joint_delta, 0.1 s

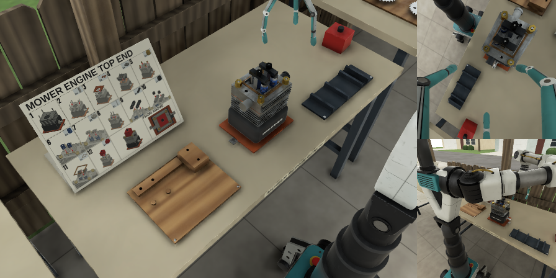R joints 107 59 -98 112 109 -98 60, 484 -290 294, -20 3 -98, 97 -12 -20, 145, tips 0 -79 201, 69 40 202, -68 39 202. Torso joints 406. Base. Camera 36 609 1024, 40 -47 -79, -76 -65 0

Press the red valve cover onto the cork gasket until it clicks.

R500500500500500500500530t500483498i514509498m484509498
